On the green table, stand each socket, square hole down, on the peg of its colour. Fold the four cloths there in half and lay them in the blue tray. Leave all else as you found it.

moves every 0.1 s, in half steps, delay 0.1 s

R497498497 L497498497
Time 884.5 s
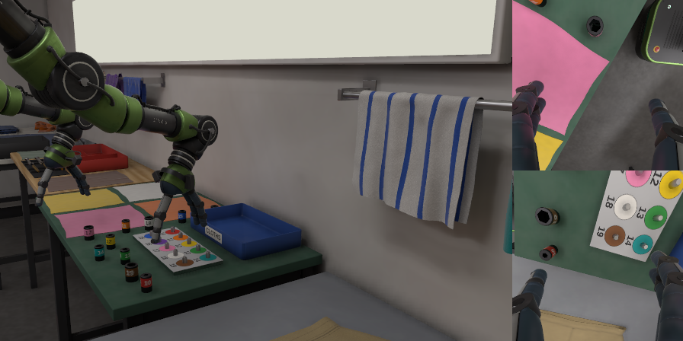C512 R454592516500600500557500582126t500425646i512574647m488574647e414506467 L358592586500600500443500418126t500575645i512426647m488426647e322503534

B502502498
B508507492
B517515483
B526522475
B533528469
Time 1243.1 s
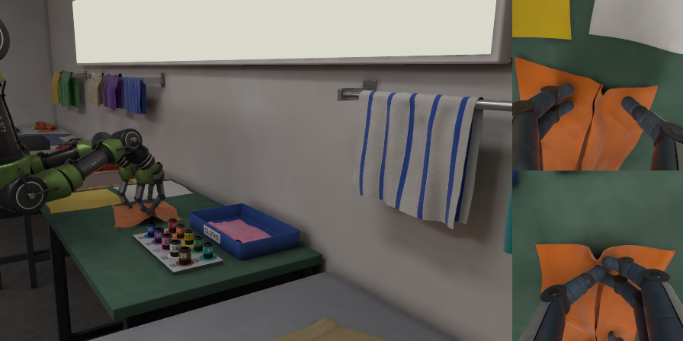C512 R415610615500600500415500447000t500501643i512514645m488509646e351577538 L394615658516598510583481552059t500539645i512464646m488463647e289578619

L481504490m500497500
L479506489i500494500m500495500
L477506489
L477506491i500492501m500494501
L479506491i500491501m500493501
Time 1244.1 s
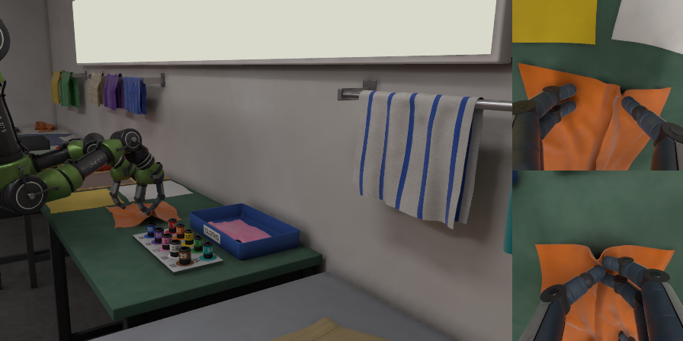C512 R415610615500600500415500447000t500501643i512514645m488509646e351577538 L388615655517598510583481552056t500539645i512466646m488466646e282578617

Li500487501
L493508498i500487501m500488501
Li500486501m500488501
Lm500487501
L493506498i500486501
L493504498500500502500i500486501
L495500497499500502500m500488500
L496496499499500502500
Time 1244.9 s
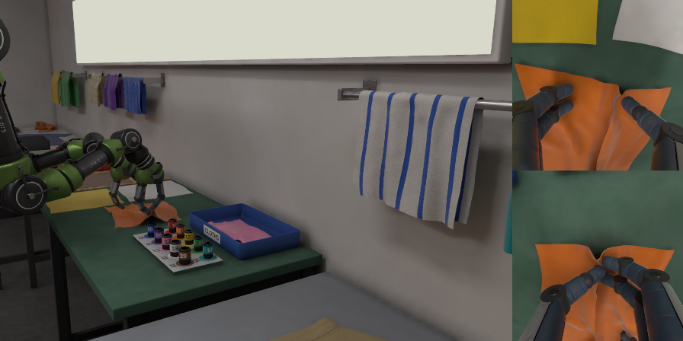C512 R415610615500600500415500447000t500501643i512514645m488509646e351577538 L388615655516598510583481552061t500539645i512461647m488461647e282578617

L498490499499500502500
L500486500499500502500i500494500m500497500
L502482500499500502500i500502500m500507500
L502486500i500509500m500509500
L500490500500500502500i500510499m500508500
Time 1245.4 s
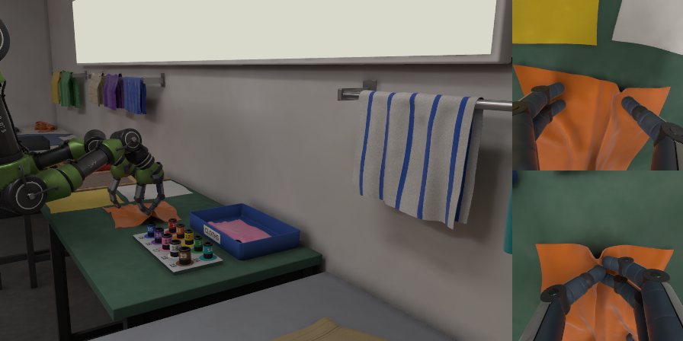C512 R415610615500600500415500447000t500501643i512514645m488509646e351577538 L388613655514599508584484552070t500539645i512452647m488453647e284578617

L500494500m500505500
hold
hold
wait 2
L500498500t500493500i500507500m500507500
L502498500499500502500t500488500i500512500m500512500
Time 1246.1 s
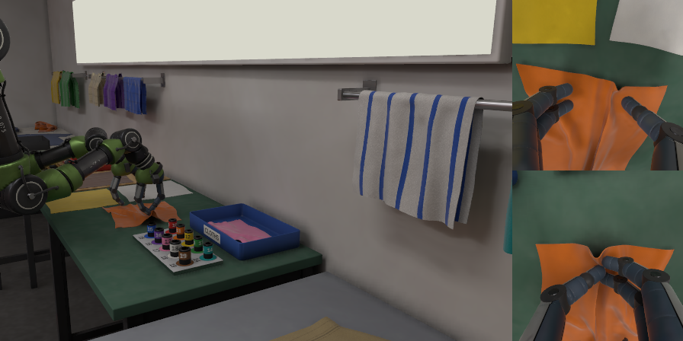C512 R415610615500600500415500447000t500501643i512514645m488509646e351577538 L388612655513599509584484552060t500539645i512461646m488462647e285578618

L506498501t500488500i500512500m500512500
Ri500498500 L508496500497500505500t500488500i500512500m500512500
L511496502495500505500t500489500i500512500m500512500
L513494501496500507500t500497499i500502500m500503499
Ri500498499m500495498 L513496503496500507500t500489496i500508498m500509497
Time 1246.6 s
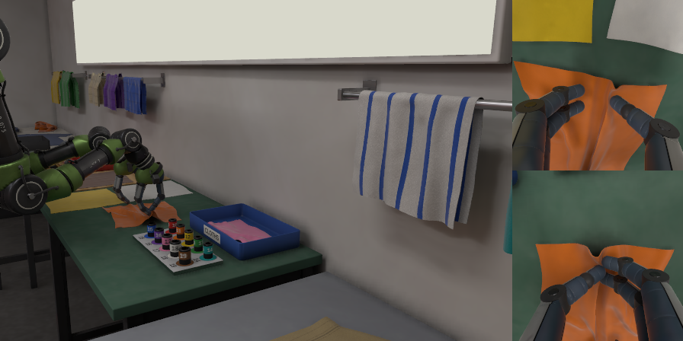C512 R415610615500600500415500447000t500501643i512514645m488509646e351577538 L390612656510599507584488553027t500522645i512478646m488478647e288578619

L513496501496500507500t500499500i500502500m500501500
L515496503496500507500t500492498i500507498m500507498
L515494503495500505500t500502502i500501501m500500501
L515494503496500507500t500497499i500504499m500503499
L513496501496500507500t500490496i500509497m500509497
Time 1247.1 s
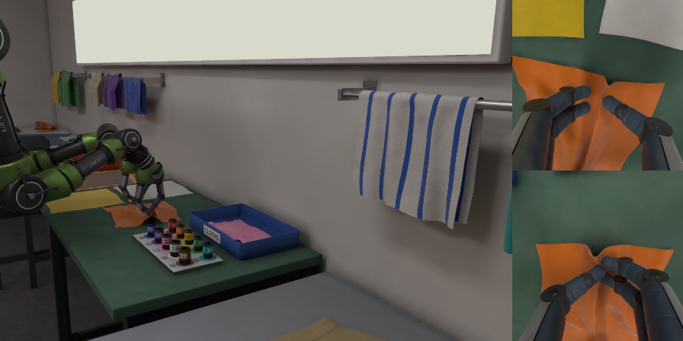C512 R415610615500600500415500447000t500501643i512513645m488508646e351577538 L393611656505600503585494553013t500515644i512484645m488485645e295577621

L513498501496500507500t500499500i500501500m500500501
L513502501497500505500t500497500i500502500m500502500
L509504502t500508504i500495503m500494503
L504506499499500502500i500496502
L500506498m500496501
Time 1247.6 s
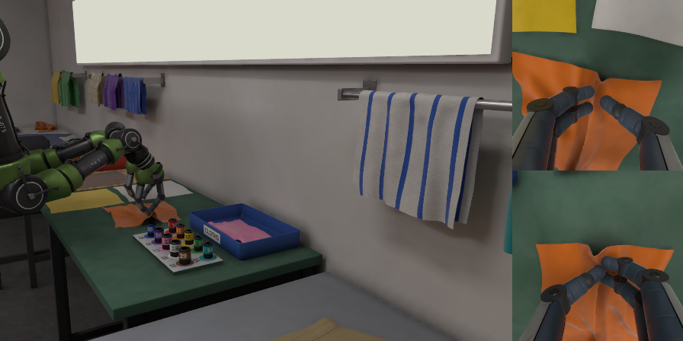C512 R415610615500600500415500447000t500501643i512513645m488508646e351577538 L396611657500600500585500553008t500512644i512487645m488487645e301576623

L498504499
hold
L498500500
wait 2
L500500498
L500502498
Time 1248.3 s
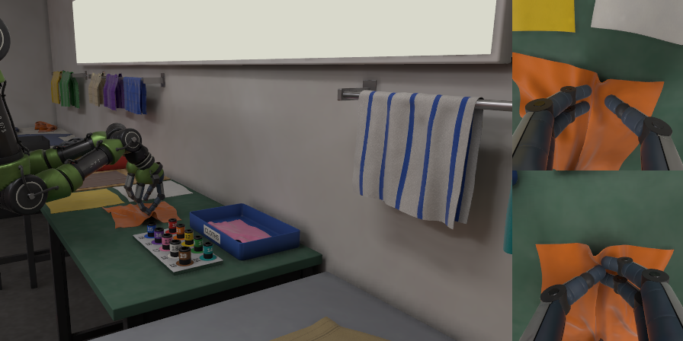C512 R415610615500600500415500447000t500501643i512513645m488508646e351577538 L396612657499600500585501553017t500518646i512484647m488483647e301576623

L498506499
L498510499
L498512499
L500514500501500498500
L500514500
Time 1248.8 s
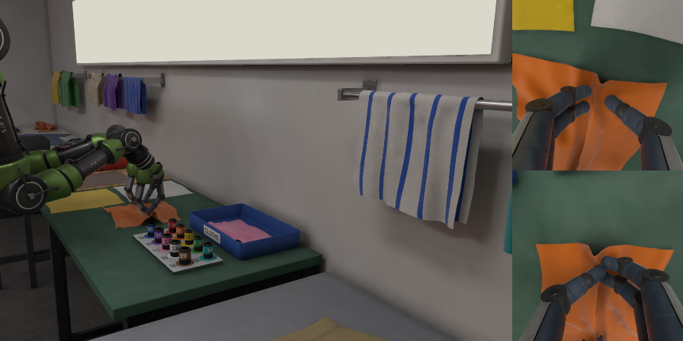C512 R415610615500600500415500447000t500501643i512513645m488508646e351577538 L396614657499600500585501553017t500518646i512484647m488483647e301576623

L498514499
L498508499
L498504499
hold
hold
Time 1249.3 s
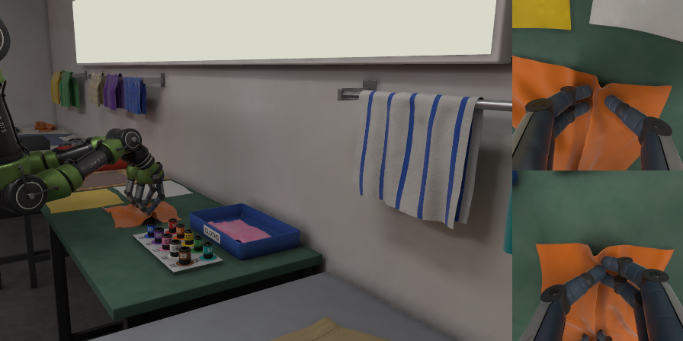C512 R415610615500600500415500447000t500501643i512513645m488508646e351577538 L396617657500600500585500553017t500518646i512484647m488483647e300576622

hold
R498500499t500501500i500499500m500498499 L498500499t500494500i500505500m500505500
R495500497t500489502i500505501m500506500
R492498494t500477502i500511501m500515500 Lt500494500i500505500m500505500
R490498494t500474502i500513502m500516501 Lt500494500i500506500m500505500
R490500492m500513501 Lt500494500i500506500m500505500
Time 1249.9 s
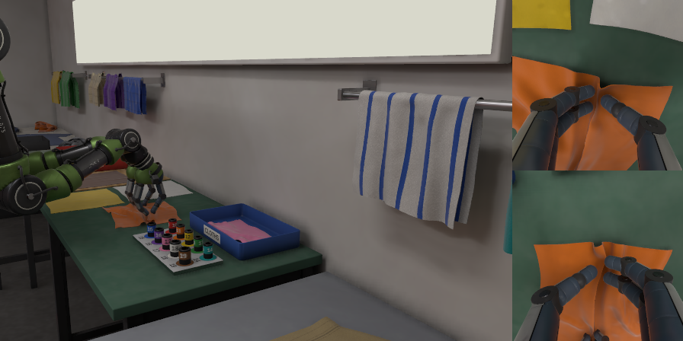C512 R414610614500600500415500447015t500486645i512519646m488517646e351577538 L396617657500600500585500553006t500512646i512489647m488488647e300576622

R490502492t500491500 Lt500493500i500506500m500505500
R490504492i500502500m500503500 Lt500493499i500506499m500505500
R490506492 Lt500497499i500507499m500506500
R492510494 Li500507499m500506499
R493514496 Lt500496498i500504499
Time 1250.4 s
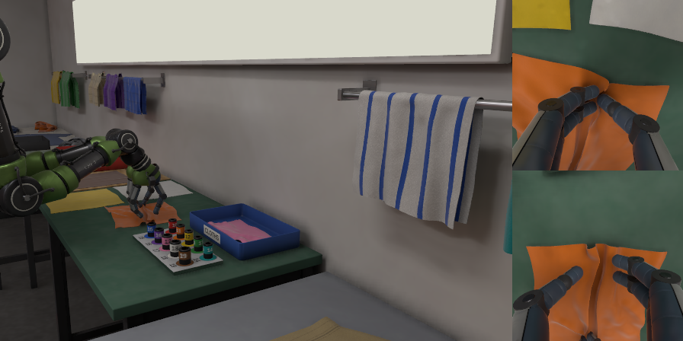C512 R412611613500600500415500447036t500473646i512526647m488526647e349577536 L396617657501600500585499553000t500508647i512494648m488493648e300576622

R495518497 Lt500491497i500505498m500504498
R498518499 L500502500t500488495i500507496m500506497
R498516499 Lt500487494i500508496m500507496
R498512499
R498508499 Lt500488495
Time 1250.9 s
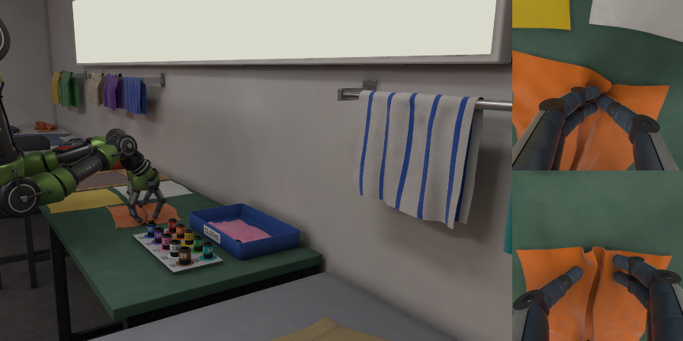C512 R412615612500600500415499447036t500473646i512526647m488526647e348577534 L396617657500600500585499553000t500508647i512494647m488494647e300576622

R500506498
hold
hold
hold
R498496500t500504500i500495500m500495500 L498498499t500489495m500507497
R498492500t500505500 L498496499t500495497i500502498m500502498
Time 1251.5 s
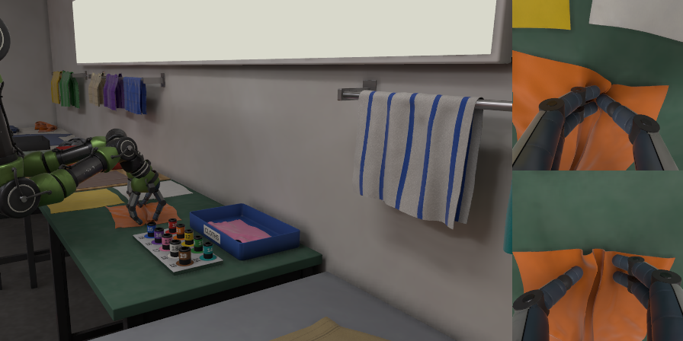C512 R412617612500600500415500447036t500473646i512526647m488526647e348577534 L396617657500600500585499553000t500507647i512494647m488494647e300576622

R498484500t500501500i500499500m500499500 L498488499t500506498i500493499m500493499
R498478499t500507498i500495498m500495498 L500482498500498500500t500513499i500486499m500487500
R500472500t500501500i500499500m500499500 L500476500t500515500i500486500m500486500
R504472501t500506499i500495499m500495499 L502474501499498502500t500510500m500491500
R512476507499500502500t500509497i500493498m500493498 L505474505497498505500t500504500m500496500
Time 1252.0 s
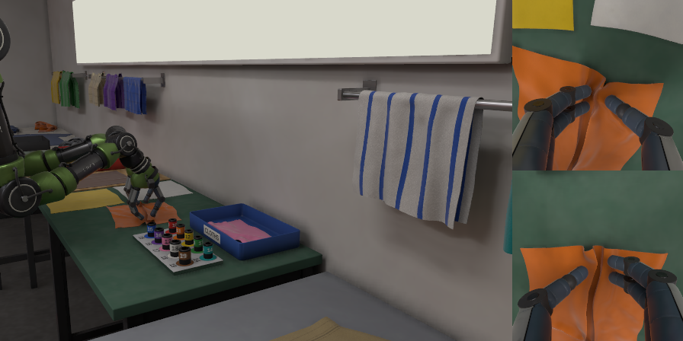C512 R412612612500600500415500447025t500479645i512521646m488521646e348577535 L396614657500600500584500554021t500520645i512482646m488482646e300576622

R519484512497500505500t500499500i500500501m500500501 L513478509495498505500
R525492517496502507500 L517486512496498507500
R527496516494502508500t500494502 L522494513494498510500
R527498518494502508500 L522498515494498510500
R527498516494500508500i500501500m500501500 L522498515494500510500
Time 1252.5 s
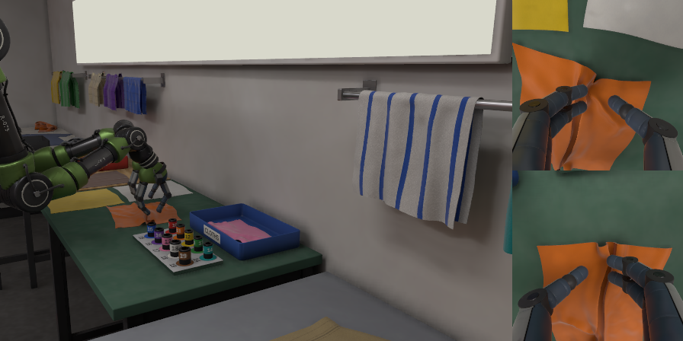C512 R417610616495600497415494447024t500479645i512520647m488520647e353576541 L400610659495600496583507555025t500522645i512479647m488480646e307574625

R527498516496500509500 L522498515494500508500
R527498516496500509500 L522498515494500508500
R527500516496502507500 L522502515496498507500
R525502517496502507500 L520506514496498509500
R522510513 L515514511
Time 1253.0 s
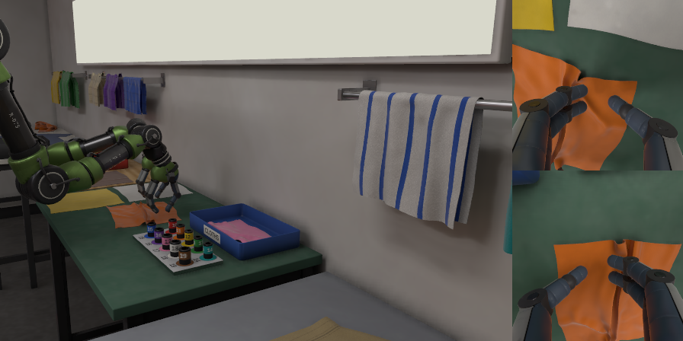C512 R423610619488599493415486448025t500478645i512521647m488521647e361573549 L405611663488599492582515555025t500522645i512479647m488480646e317570629

R514518509497500505500 L508518506497500503500
R507522502 L500522502
R502522500 L500518500500500500500
R500516498 L498514499
R500512500 L500508498
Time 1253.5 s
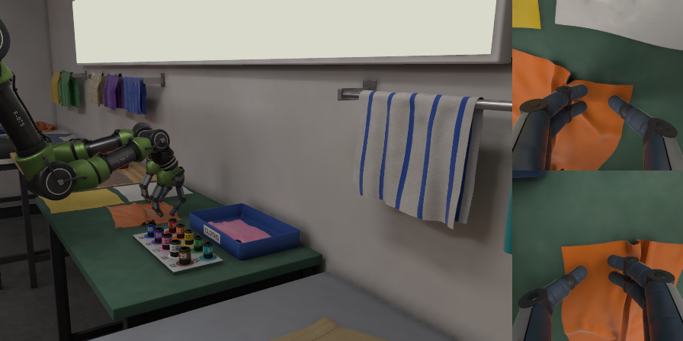C512 R426615621485598491416483449025t500478645i512521647m488521647e364571552 L407615664485598490582518555025t500522645i512479647m488480646e320568631

L498504499
hold
R498498499
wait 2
R498500499
R498502499 L500502498
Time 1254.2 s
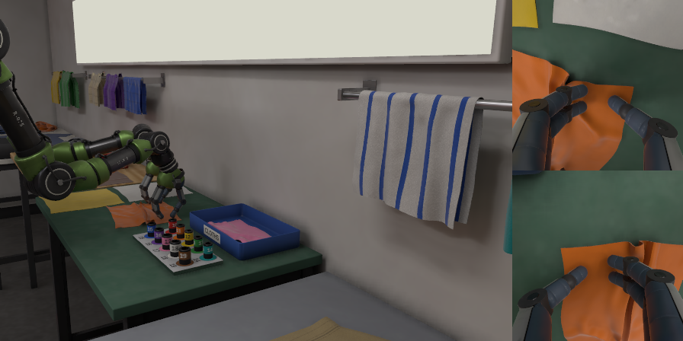C512 R426616621486599491416483449025t500478645i512521647m488521647e364571552 L407616664485598490582518555025t500522645i512479647m488480646e320568630

R498504499 L498504499
R498504499
R498504499 L498502499t500500501
hold
R500504500
R502504501 L500504502
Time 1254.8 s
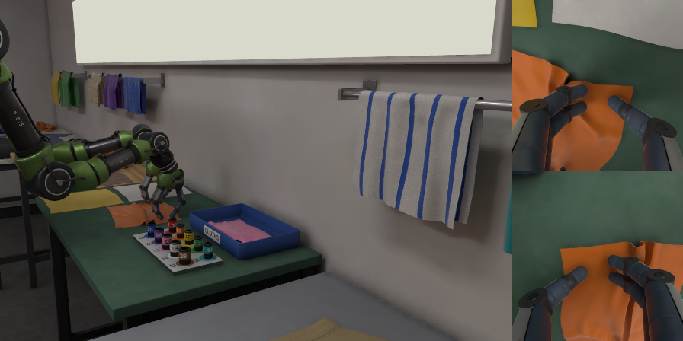C512 R426616621486599491416483449025t500479645i512521647m488521647e364571552 L407616664486599490582517555025t500521645i512479647m488480646e320568630

R507504504t500499501 L505504503
R514502507 L508504506
R521504511 L513502509t500503501
R527504516t500495502 L518502514
R531506517t500494502 L520504516t500505501
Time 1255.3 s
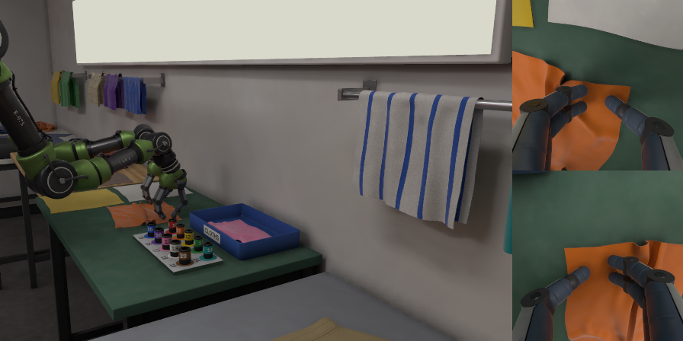C512 R427616622486599491416483449021t500482644i512521647m488521647e366570553 L408616665485598490582517555021t500518645i512479647m488480646e321567631

R536506520t500491503 L523504517t500506501
R538506522t500490503 L523506517t500507501
R539506524t500488503 L525506519t500509502
R540508521t500487503 L526506521
R540508521t500486504 L526506521t500511503
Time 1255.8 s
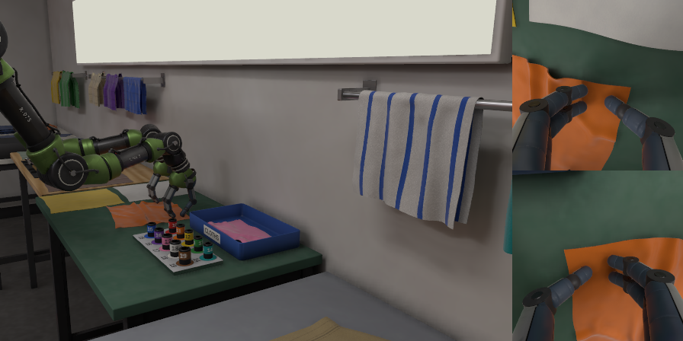C512 R435617627486599491416483449019t500485644i512521647m488521647e372566559 L413617669485598490582518555020t500517644i512479647m488480646e326564634

R540508521t500484504 L526506521t500512503
R538508522t500482504 L523506519t500513503
R533508519t500481504 L520508516t500514504
R528508516t500481504 L518508514
R524508513t500480504 L515506513t500515504
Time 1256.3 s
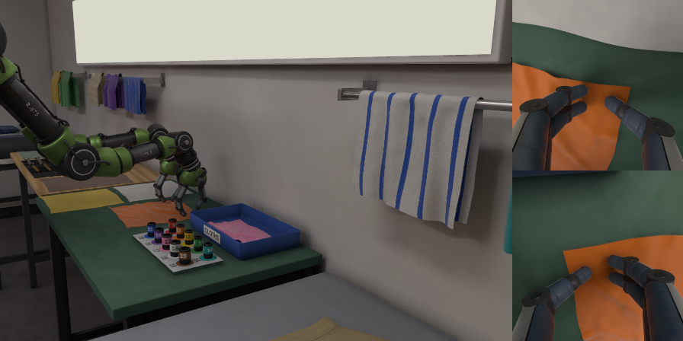C512 R443617631486599491416483449019t500484644i512521647m488521647e378560564 L418617672485598490582518555021t500517644i512479647m488480646e332560637

R519508510t500480504 L513506509t500516504
R514508507t500480504 Lt500517504
Rt500480504 L505508505t500517504
Lt500517504
Rt500480504 Lt500518503
